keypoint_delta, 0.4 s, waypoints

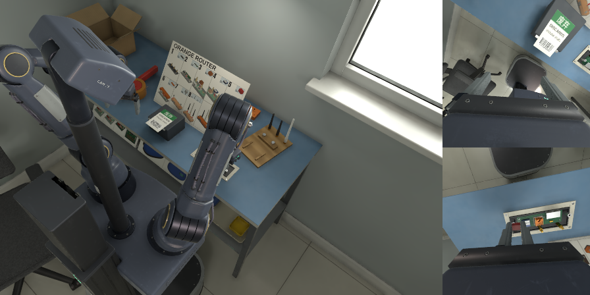R 98 1045 732, 1 100 0, -72 1 70, 17. L -301 907 876, 0 100 0, 98 0 -22, 110. Base. Camera 1119, 7 79 61, 100 -8 0

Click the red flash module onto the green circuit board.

R450512574487499515510499489 L500500500 B500500500
